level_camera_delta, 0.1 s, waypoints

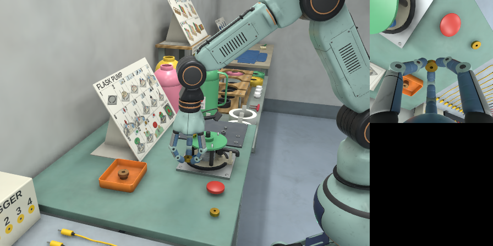R 15 462 785, -1 100 0, -10 -1 -99, 21, tips 0 -18 146, 16 9 146, -16 9 146. Base. Camera 568, 1 41 91, 100 -1 0

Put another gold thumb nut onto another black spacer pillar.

R540477550501430500485t500509496i489491494m512494494 B500500500
